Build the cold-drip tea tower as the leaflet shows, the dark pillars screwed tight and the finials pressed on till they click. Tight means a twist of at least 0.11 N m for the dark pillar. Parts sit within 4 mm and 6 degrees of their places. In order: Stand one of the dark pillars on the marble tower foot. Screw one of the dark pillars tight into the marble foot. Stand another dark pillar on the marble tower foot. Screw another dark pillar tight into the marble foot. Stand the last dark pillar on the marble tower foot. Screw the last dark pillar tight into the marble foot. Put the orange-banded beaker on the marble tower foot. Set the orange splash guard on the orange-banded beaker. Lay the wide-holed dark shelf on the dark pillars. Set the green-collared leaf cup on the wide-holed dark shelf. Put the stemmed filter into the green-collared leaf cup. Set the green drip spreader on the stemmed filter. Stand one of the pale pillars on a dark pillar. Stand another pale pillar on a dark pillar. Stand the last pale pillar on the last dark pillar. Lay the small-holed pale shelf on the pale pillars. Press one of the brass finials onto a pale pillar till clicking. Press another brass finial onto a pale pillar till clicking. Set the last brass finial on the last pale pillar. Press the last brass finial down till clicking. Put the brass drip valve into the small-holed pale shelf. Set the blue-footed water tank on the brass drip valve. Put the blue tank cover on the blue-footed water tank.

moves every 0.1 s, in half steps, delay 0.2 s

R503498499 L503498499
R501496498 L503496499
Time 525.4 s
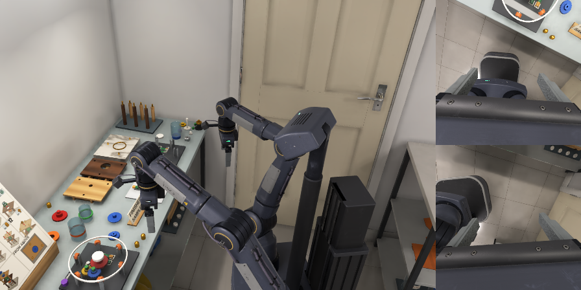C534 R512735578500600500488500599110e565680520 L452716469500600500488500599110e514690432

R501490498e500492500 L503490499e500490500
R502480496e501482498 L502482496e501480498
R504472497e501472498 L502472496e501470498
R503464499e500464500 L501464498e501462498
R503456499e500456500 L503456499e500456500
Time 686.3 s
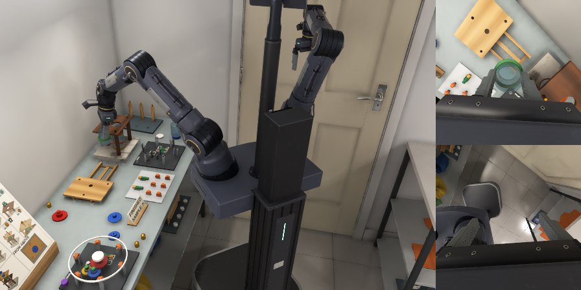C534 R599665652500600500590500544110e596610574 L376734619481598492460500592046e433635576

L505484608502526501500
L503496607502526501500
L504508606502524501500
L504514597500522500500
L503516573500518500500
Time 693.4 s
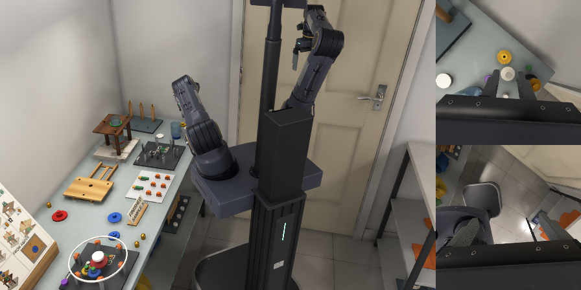C534 R599665652500600500590500544110e596610574 L461769723484591538593500538032e467681630

L499512497
L499504497
hold
hold
L501498498500500500468
hold
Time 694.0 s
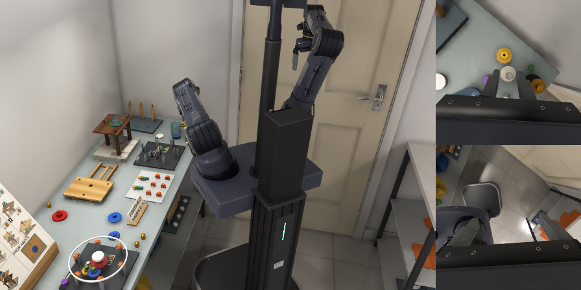C534 R599665652500600500590500544110e596610574 L461774723484591538593501538032e468685630

hold
L499498497
hold
hold
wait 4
L499480497
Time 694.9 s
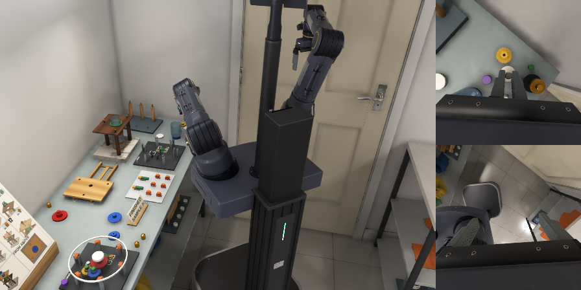C534 R599665652500600500590500544110e596610574 L461774723484591538593501538012e468685630

L499458497
L496428495
L489408490498498499500
L471400478498496499500
L452404466500492500500
L436424454500490500500e451432459
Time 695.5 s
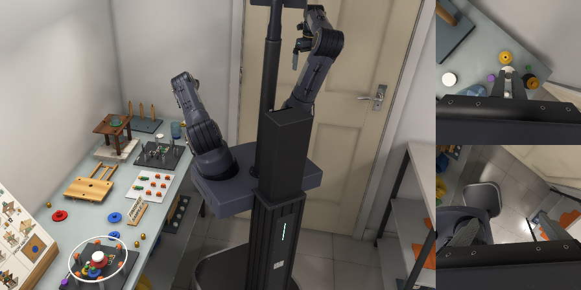C534 R599665652500600500590500544110e596610574 L460764722484591538593501538012e466675628

L425438446501488498500
L416450441500488500500
L412454439500486500500
L415460438498486499500
L413460437500486500500
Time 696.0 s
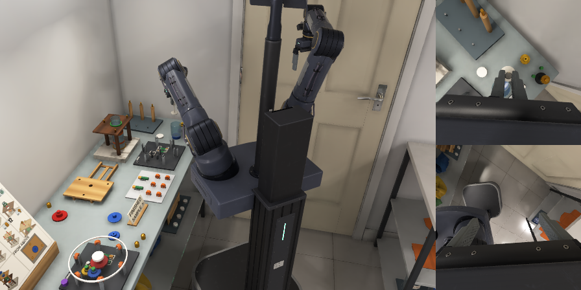C534 R599665652500600500590500544110e596610574 L443742710481591536589500546012e455657617

L414460440500488500500
L413460437500486500500
L415460438500486500500
L411458436500486500500
L415460438498488499500
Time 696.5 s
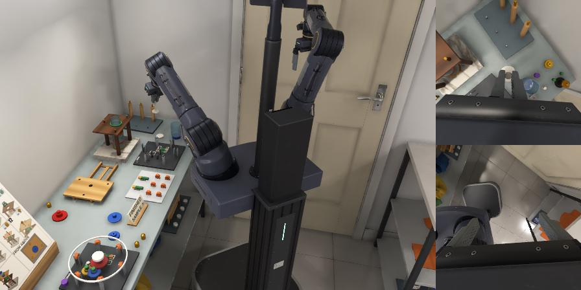C534 R599665652500600500590500544110e596610574 L420732695477591534582500557012e445646604

L410458438499486502500
L414462440500486500500e473490457
L413466437500486500500e471496456
L411476436500486500500
L417484439499488502500
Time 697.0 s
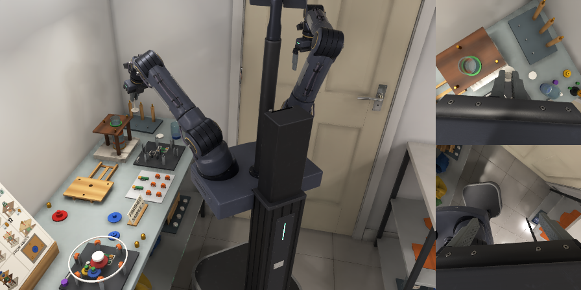C534 R599665652500600500590500544110e596610574 L397722679473591530575500566012e438641592

L434492453500490500500
L456496468500492500500
L480498483
L495500493
L501498498
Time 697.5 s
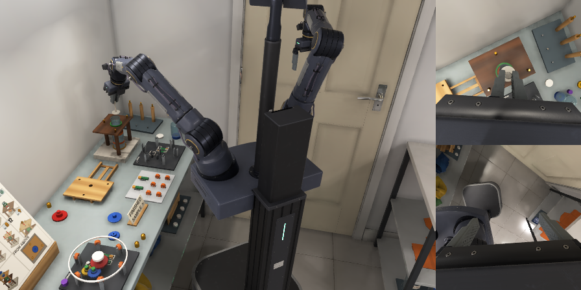C534 R599665652500600500590500544110e596610574 L378718666471592527568500574012e432642584

hold
L503500499
L503510499501500503500
L503520499
L503526499
L501526498
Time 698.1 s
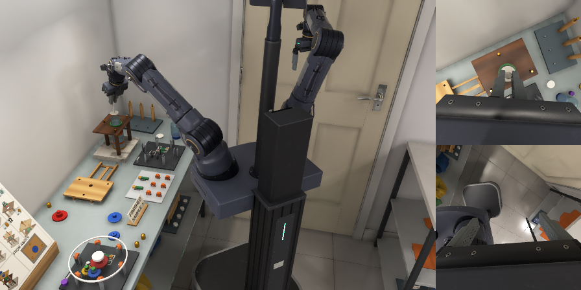C534 R599665652500600500590500544110e596610574 L377719665470591527567500574012e432642584

L502524496
L504520497
L503528499
L500538500
L501548498
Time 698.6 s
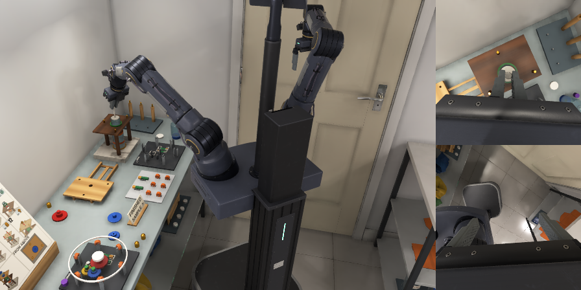C534 R599665652500600500590500544110e596610574 L378726665469591527567501574012e431644585

L501550498
L501540498
L503530499
L503514499
hold
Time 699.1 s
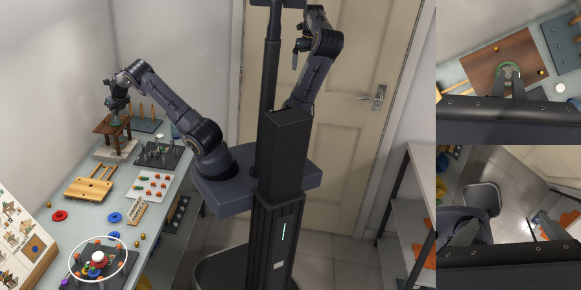C534 R599665652500600500590500544110e596610574 L378738665469591527567501574012e429648588

hold
hold
L501500498500500500510
L501500498500500500506
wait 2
L501496498
L502484496
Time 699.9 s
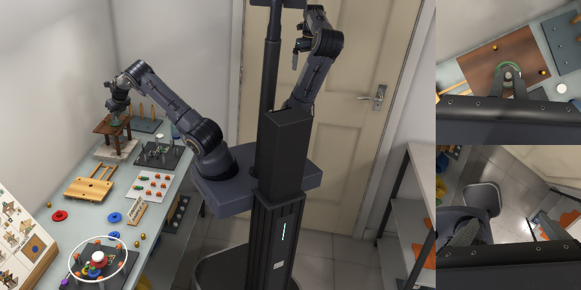C534 R599665652500600500590500544110e596610574 L378740665469591527567501574018e429649589

L501468494
L500452482500496500500
L499450463500490500540
L495470430500480500540e509458460
L493496404500474500540e510458454
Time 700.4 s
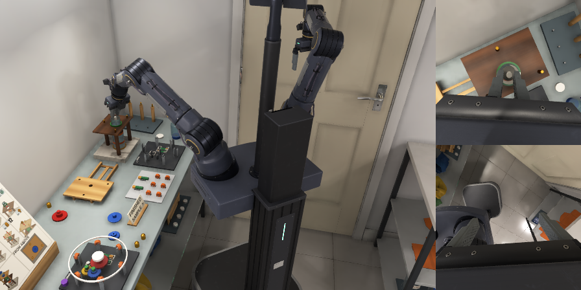C534 R599665652500600500590500544110e596610574 L377735664469591527567501575018e430646587

L492510388500470500540e512460455
L492514384500468500540
L493516386500468500537
L492518388500468500500
L492518388500468500500
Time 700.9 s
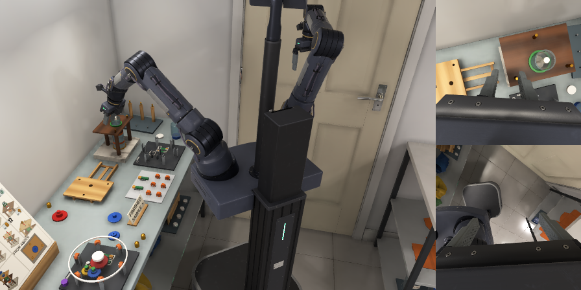C534 R599665652500600500590500544110e596610574 L376733640463591519548501588044e434635575

L491518385498468499500
L492516384498470499500
L494516385500470500500
L493518386500468500500
L493518386500468500500
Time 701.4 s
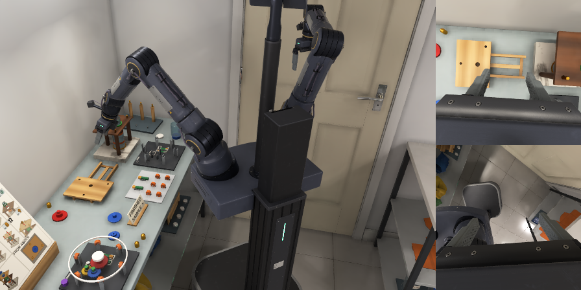C534 R599665652500600500590500544110e596610574 L373738611460591508521501598066e437629568

L493516386500468500500
L495516387500470500500
L496516385500470500500e491500473
L495516387500468500500
L495516387500468500500
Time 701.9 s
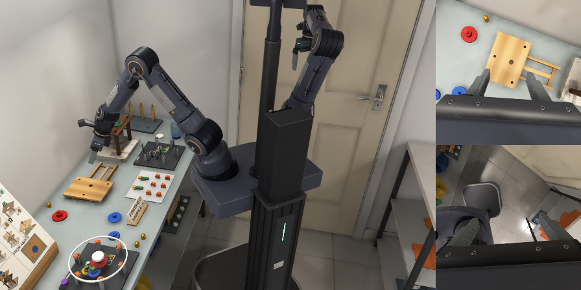C534 R599665652500600500590500544110e596610574 L371742584459591498495500600066e438627563

L495518387500468500500
L496518385500470500500
L496518385500468500500
L495516387500468500500
L494516389500470500500
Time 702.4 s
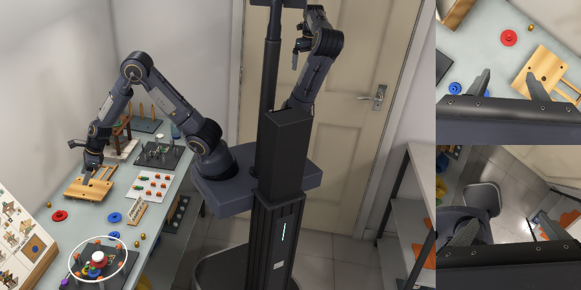C534 R599665652500600500590500544110e596610574 L370748551462591486465500594066e434628556

L494516385500468500500
L497518388500468500500
L497516388500470500500
L498516386500470500500
L497516388500470500500
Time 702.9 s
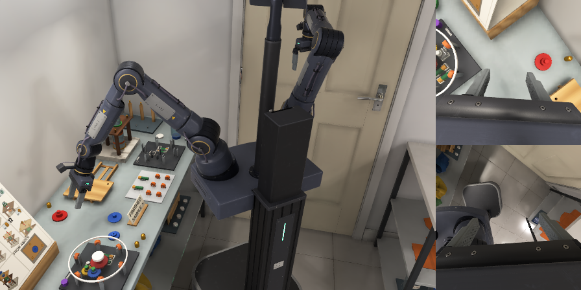C534 R599665652500600500590500544110e596610574 L368753522468591476439500580066e429634546

L496516390499468502500e484534449
L497518388499468502500
L498518386500468500500
L497516388500470500500
L498516389500470500500
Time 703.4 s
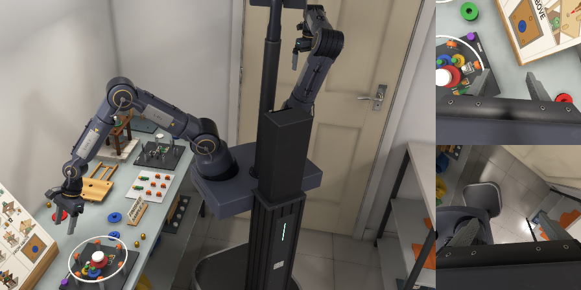C534 R599665652500600500590500544110e596610574 L367758493476591468420500559066e424642532

L497516393500470500500
L498518391499468502500
L497526395499470502500
L497536395499470502500
L497548413500476500500
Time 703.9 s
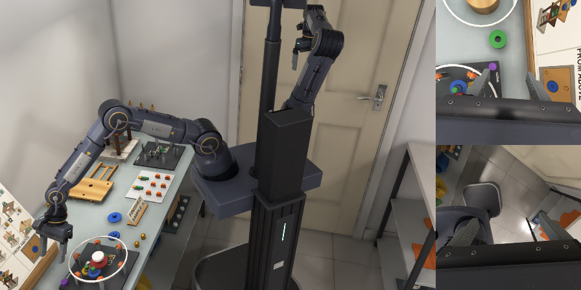C534 R599665652500600500590500544110e596610574 L365763463486592462406500535066e421655518

L498558429498480499500
L500556457497488501500
L501544480499494502500
L500520496
hold
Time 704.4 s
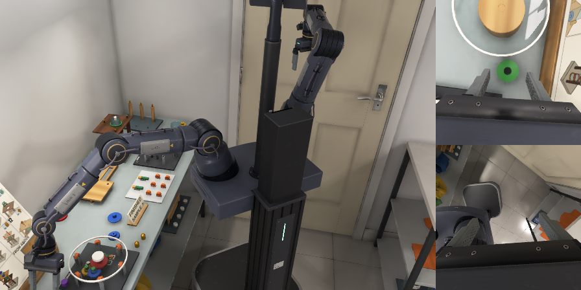C534 R599665651500600500590500544110e596610574 L365776442495592460401500514066e418678507

L500498500
L500498500
hold
hold
L502504501
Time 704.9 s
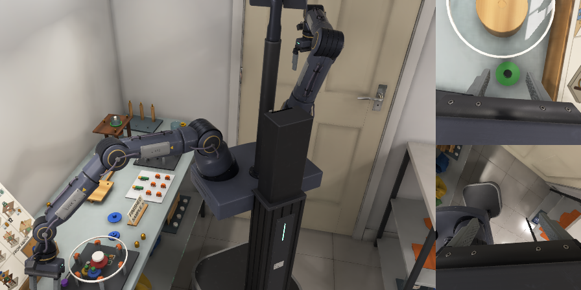C534 R599665652500600500590500544110e596610574 L365779442494592460401500514066e418682507

L500514500
L500526500498500499500
L501534498
L502530501
L503522499
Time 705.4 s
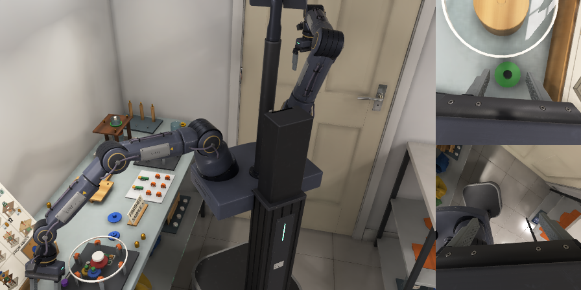C534 R599665651500600500590500544110e596610574 L365783442495591460401500514066e418685506

hold
L502502501
hold
L502498501500500500460
L502498501500500500460
L502498501500500500460
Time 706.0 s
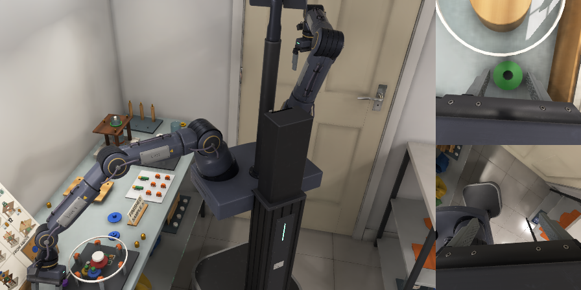C534 R599665652500600500590500544110e596610574 L365788441495591459401500514066e418690506

hold
L500498500500500500460
L500498500500500500490
L502498501500500500490
L502498501500500500490
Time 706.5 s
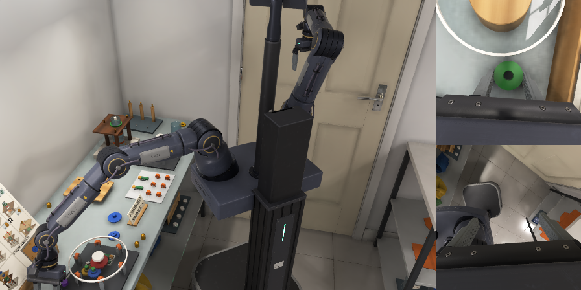C534 R599665651500600500590500544110e596610574 L364788441495591460401500514050e418690506

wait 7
L504498502
hold
L503498504
hold
hold
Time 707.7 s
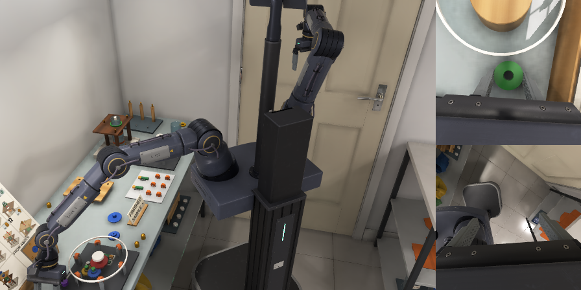C534 R599665651500600500590500544110e596610574 L365788442495591460401500514050e418690506

L502478501
L502456501e506458496
L499426506499502502500
L502410519500506500500
L500412547500514500500
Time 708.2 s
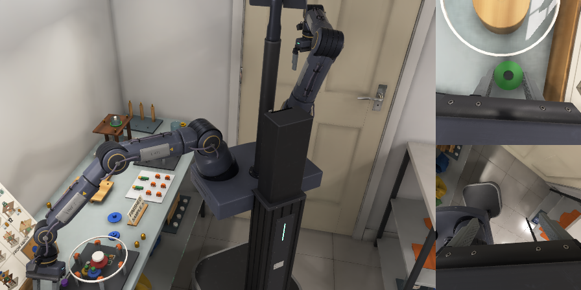C534 R599665651500600500590500544110e596610574 L365782442495591459401500514050e418685506

L502432575500520500500
L500450597500526500500
L500456606501530498500
L499460612501534498500
L500462610500532500500
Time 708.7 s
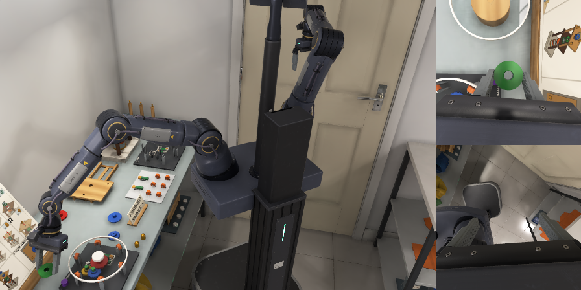C534 R599665651500600500590500544110e596610574 L365764459487591461405500531050e420661515

L501462613500532500500
L502462611500532500500
L501462608501532498500
L500462610501532498500e529452535
L501462608500532500500
